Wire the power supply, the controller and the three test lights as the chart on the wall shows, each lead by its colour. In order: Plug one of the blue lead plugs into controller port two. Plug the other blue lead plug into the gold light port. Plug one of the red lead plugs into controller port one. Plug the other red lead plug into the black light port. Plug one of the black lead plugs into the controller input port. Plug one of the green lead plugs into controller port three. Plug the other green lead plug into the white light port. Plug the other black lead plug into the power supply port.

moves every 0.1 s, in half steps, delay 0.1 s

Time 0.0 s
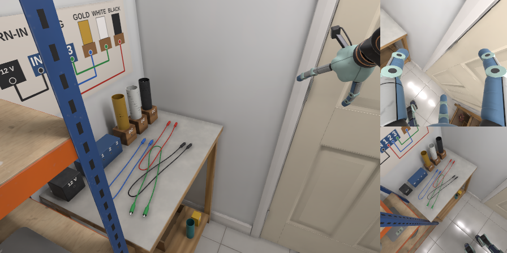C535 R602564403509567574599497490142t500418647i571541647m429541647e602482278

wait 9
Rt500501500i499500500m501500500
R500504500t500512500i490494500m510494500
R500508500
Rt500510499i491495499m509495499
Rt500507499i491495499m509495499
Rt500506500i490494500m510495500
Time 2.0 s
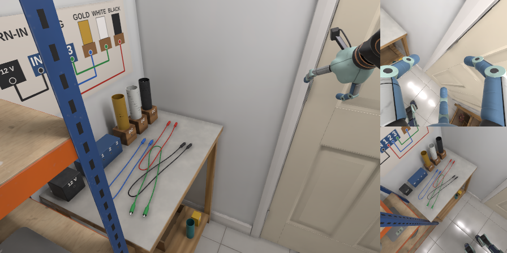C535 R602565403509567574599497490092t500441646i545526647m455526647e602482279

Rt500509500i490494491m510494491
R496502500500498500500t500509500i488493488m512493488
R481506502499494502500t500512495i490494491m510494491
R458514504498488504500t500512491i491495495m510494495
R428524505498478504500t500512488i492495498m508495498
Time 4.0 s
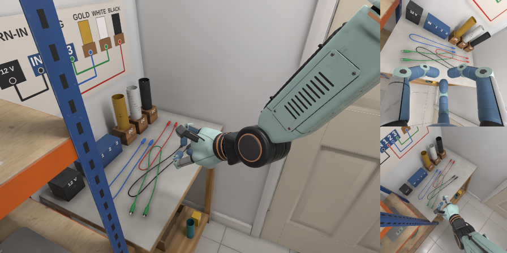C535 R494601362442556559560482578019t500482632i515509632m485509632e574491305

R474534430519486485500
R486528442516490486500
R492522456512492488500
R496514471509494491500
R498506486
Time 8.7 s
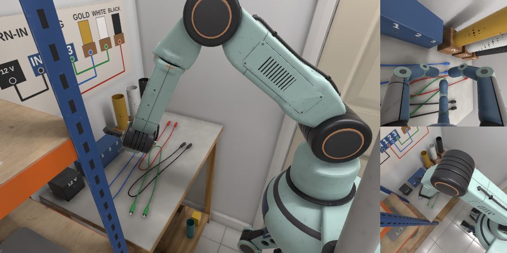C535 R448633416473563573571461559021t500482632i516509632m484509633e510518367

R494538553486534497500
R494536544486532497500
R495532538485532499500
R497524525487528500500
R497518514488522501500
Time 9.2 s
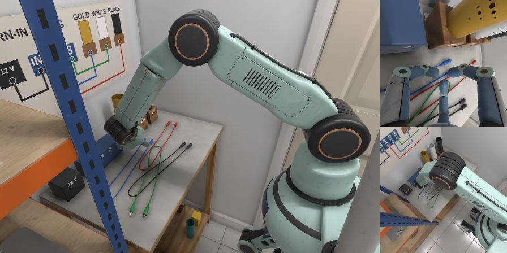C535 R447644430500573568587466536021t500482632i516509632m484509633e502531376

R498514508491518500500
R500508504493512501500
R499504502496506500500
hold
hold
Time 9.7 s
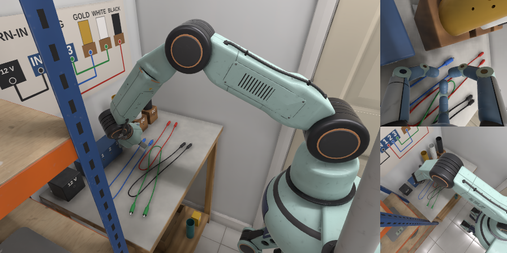C535 R447647432508578562591468528021t500482632i516509632m484509633e501535378

hold
R504506520500502500500
R508512537
R508520537
R507524528501502503500
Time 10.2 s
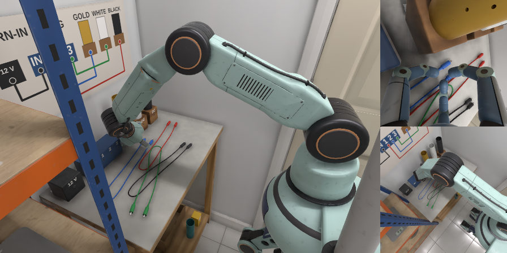C535 R448650438509578562591468527021t500482632i516509632m484509633e501537382

R503524517
R502524510
R502524505
R499520502
R500512500
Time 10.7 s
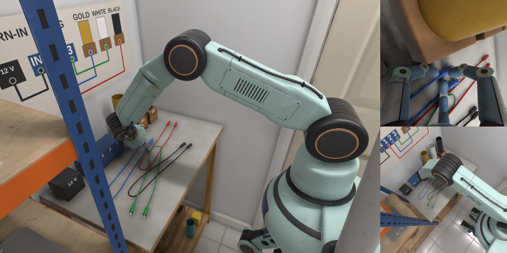C535 R449655440509578562591469526020t500482632i516509632m485510632e500541383

hold
Rm497499501
Rm497498501
Rm496498501
Rm496498502
Rt500505501i496498500m501496502
Rm502497501
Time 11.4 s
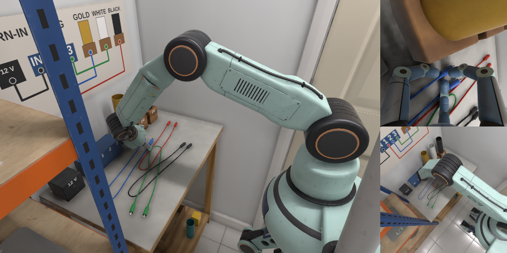C535 R449655440509578562591469526020t500482632i516509632m486510632e500541383

R499506502t500505500i496497500m503496500
R498498504t500505500i496497500m503496500
R498488504t500505500i496497500m503496501
R499478502t500505500i495498500m503496501
R501470498t500505500i495498500m504497500
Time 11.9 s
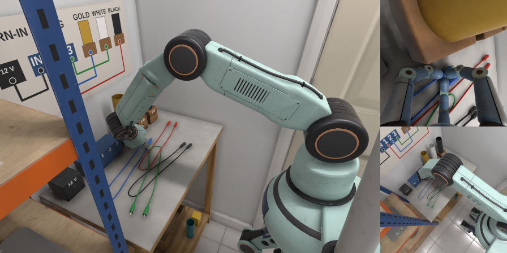C535 R449654440509578562591469526006t500490633i510505633m490507633e500540383

R501472498t500505500i495498500m505497500
R500480500t500506499i495497499m505497499
Rt500507499i495496499m506496499
R500496500t500503497i497497497m503497497
Rt500502497i496497497m504497497
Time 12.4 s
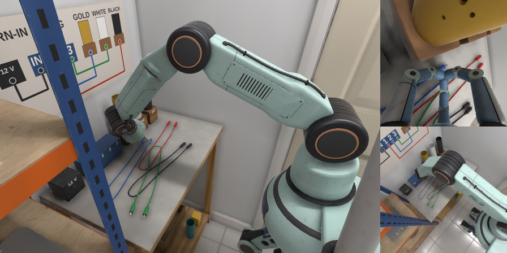C535 R449648440508578562591469526000t500494635i507505635m493505635e502536383

hold
Rt500504497i495496496m506496496
Ri494496496
hold
hold
hold
hold
hold
Rt500504497i495497496m505497496
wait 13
Rt500503497
hold
hold
Rt500502498i497499497m503499497
Rt500495498i503502498m497502498
Rt500489498i508505498m492506498
Rt500489499i509506499m491506499
Ri507504500m493504500
hold
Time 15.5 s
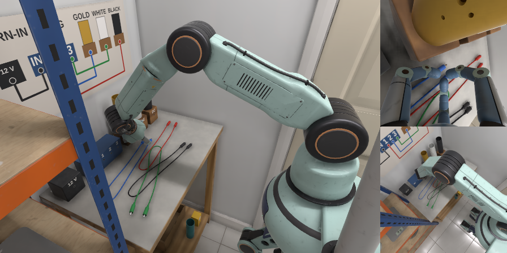C535 R449648440509578562591469526015t500484632i513508632m487508632e502536383

Rt500500501m499500500
hold
R500510500t500501500
R500524500501500498500
R499530502
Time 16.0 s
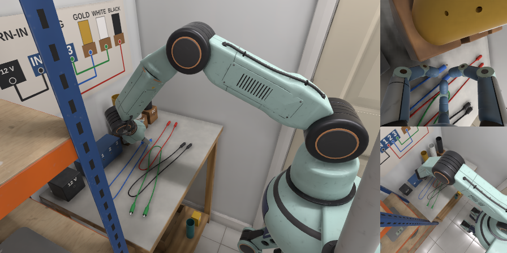C535 R449651440509577563591468526021t500482633i516510632m484510632e501538383

R498526499
R500522500
R500518500
R500512500
Rt500502500i498499500m500498501
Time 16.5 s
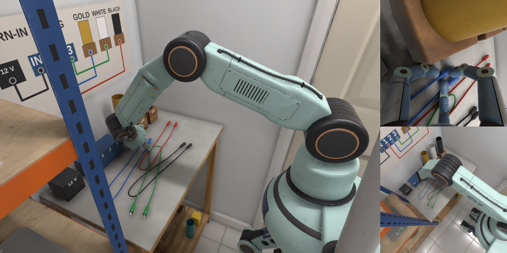C535 R449655440509577563591468526020t500483632i516510632m485510632e500541383

Rt500504500i496497500m502497501
Rm502497501
Rt500504500i496497500m503496500
R501506503500498500500t500504500i496498500m503496500
Rt500504501i496498500
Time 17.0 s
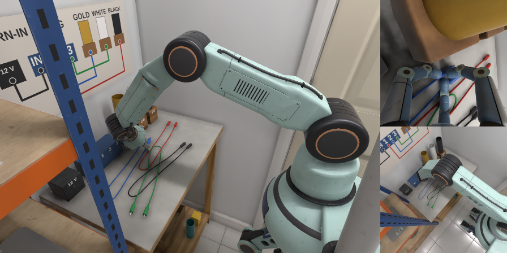C535 R449656440509578562591468526009t500488632i511506633m490508632e500541383

Rt500504501i496498500m502496501
Rt500500499i499499499m499498500
Rt500505496i493496495m506495496
Rt500509493i487493490m511492491
Rt500512492i485492489m514490489
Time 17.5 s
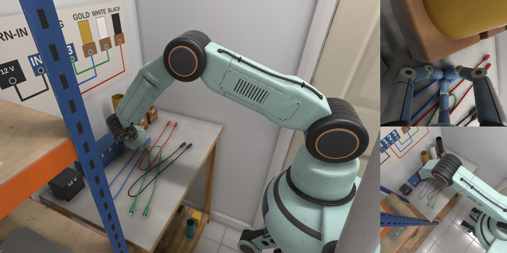C535 R449656440509578562591468527005t500490633i508505631m491507632e500541383

R499498502i489494492
R499488502
R499480502t500510493i490494493
R500470500t500508495i493496496m509492492
R500470500
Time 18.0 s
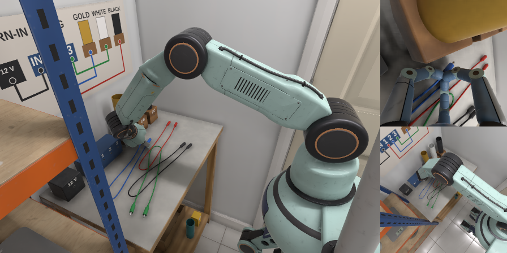C535 R449652440509578562591468527001t500491633i505503630m492507633e500540383

R500478500
R500488500i493495495m510492492
R500494500
hold
hold
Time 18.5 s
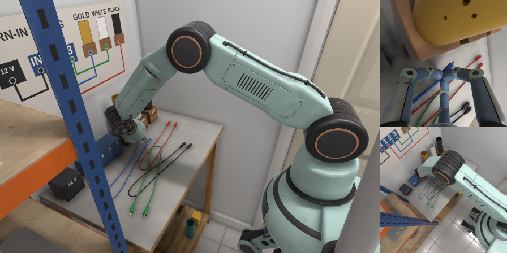C535 R449648440509578563591468527001t500491633i505503630m492507633e502536383

R500496500504494500500
R501490498510486498500
R503486490512480497500
R503482486515474501500
R502480479517470502500
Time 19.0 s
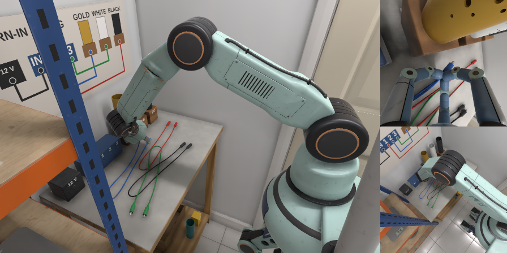C535 R449646439502573569587465535001t500491633i505503630m492507633e503533381

R501480470517468502500
R501482462514468503500
R499484457513468502500
R498488454510466503500
R497490452507464504500
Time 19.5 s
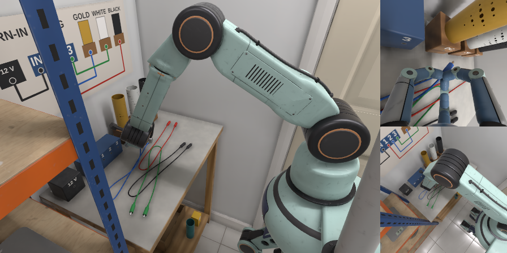C535 R448640429475562574572461557001t500491633i505503630m492507633e506524374

R497498447504464502500
R497504447502464501500
R493510450499464497500
R491512454495464496500t500509494i492495494m511492491
R491516460492464494500
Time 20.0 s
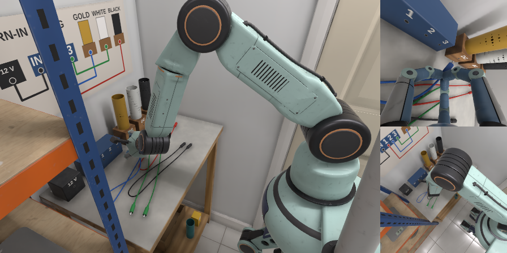C535 R446641415453561564551460576001t500491633i505503630m492507633e508521372

R490520466490466493500t500511492i490494492m512491489
R486520473489466490500t500512491i489493491m513490487
R485518480490468488500i488493490m514490487
R487512489492472489500
R488510497492476489500
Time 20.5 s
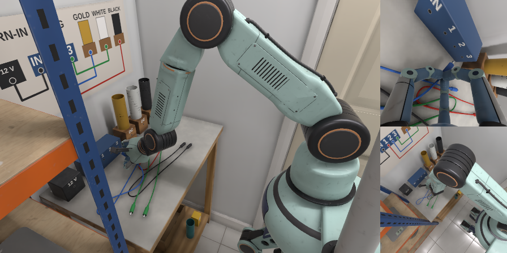C535 R442646407442570542522464591001t500491633i505503631m492507633e510519374

R491506500494482490500
R493502501496488494500t500511492i490494492m512491489
R496502503t500509494i492495495m510492491
R499502502498496499500i492495494
hold
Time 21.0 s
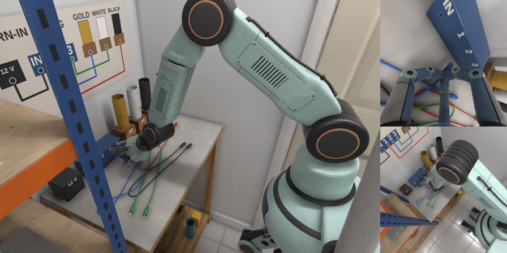C535 R440647406442575532508466594001t500491633i505503631m492507633e511519378

hold
R487500505
R475500510500502500500
R470500512
R473500509498502499500
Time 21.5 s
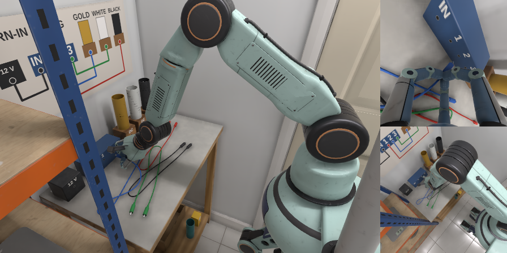C535 R436648408442575531508467594001t500491634i505503631m492507633e510521379

R480500508
R488500505
R488498505
R488500505
R489500504t500510493m511492490
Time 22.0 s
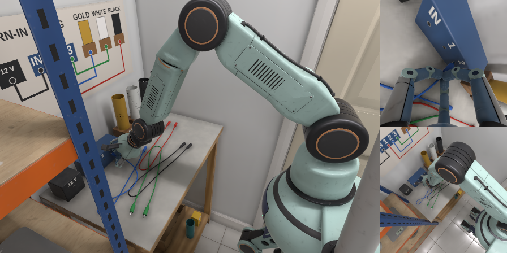C535 R433648410443576531508468594001t500491634i505503631m492507633e509522379

R489500504t500511492i490494492m513491489
Rt500512491i489493491m514490487
Ri488493491
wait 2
R490498506
R485498508
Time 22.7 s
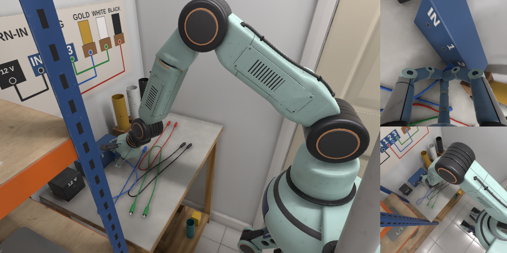C535 R432648410443576531508468594001t500491634i504503631m492506633e509523379

R482500509m515490487
R480500510
hold
hold
R494500504
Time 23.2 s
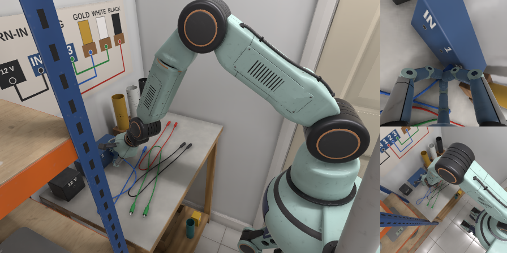C535 R430648411443576531508468594000t500490634i503502630m491505634e508523380

R499500502
R503500499
R504502500
R503502499t500512492i491494493m514492489
Rt500510493i493495494m512493490
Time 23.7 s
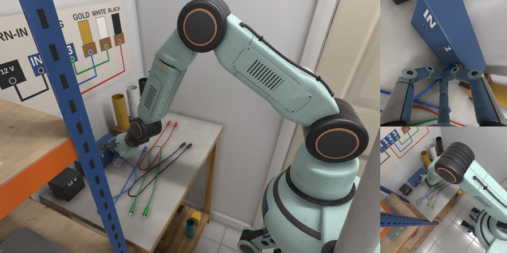C535 R431648411443576531508468594000t500491634i504503631m491506634e509523379

hold
R503500499t500510493i492495494m512492490
hold
R504500497t500506494i496497496m508494492
R506498496t500499497i503501500m501498496
Rt500494499i508504501m496501498
Rt500494500i508505502m494501499
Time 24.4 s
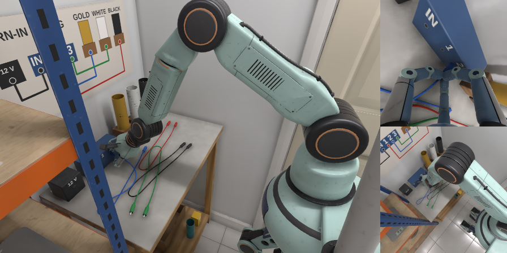C535 R432647410443576531508468594002t500490632i506503630m492506632e509523379

Rm495502501
hold
R500498500t500496500i504502501m497502501
R505492498503506504500i503501500m497502500
R511484496505514507500
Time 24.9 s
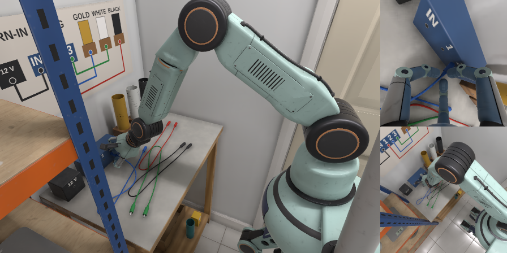C535 R432647410443576532509467594017t500483633i514509633m486508633e509522379

R514480494508522511500
R520478496509528513500
R524478501509530513500
R527482504510532512500
R529488505511536510500
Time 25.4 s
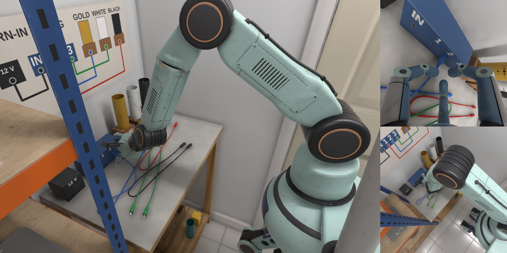C535 R437641410444566550534463587021t500481633i516509633m484509632e509520374

R527492509510536507500
R528498511507536504500
R529502514502538501500
R525506517498538499500
R523510516495536497500
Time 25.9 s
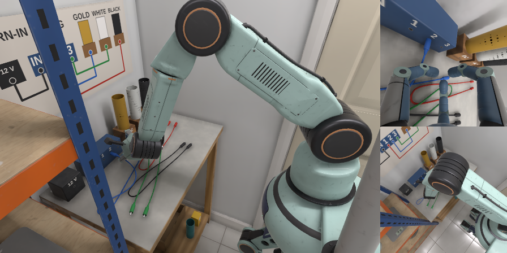C535 R445640414463561570562461568021t500481633i516509633m484509632e507521368

R522514515491536496500
R517516515487536494500
R514518513485534495500
R511518510481532498500
R507516508483526498500
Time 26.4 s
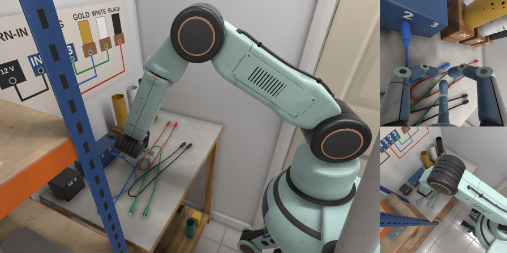C535 R451645418491571570581465546021t500481633i516509633m484509632e504525369

R504512506486522497500
R501510503487516498500
R500508500491510500500
R500504500496506500500
hold
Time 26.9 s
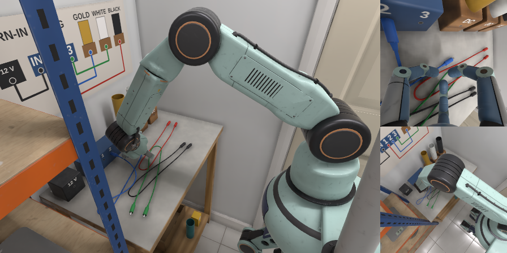C535 R452647418500577563587468538021t500481633i516509633m484509632e504527371

R499500502500502500500
hold
hold
hold
R505504527
R508506553
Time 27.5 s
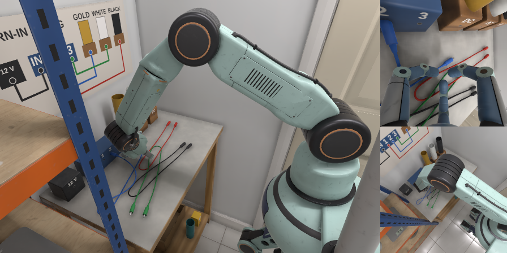C535 R452647418501578563587468537021t500481633i516509633m484509632e504528372

R509510555500502500500
R507512546
R503514535
R502516528500502500500
R504520520
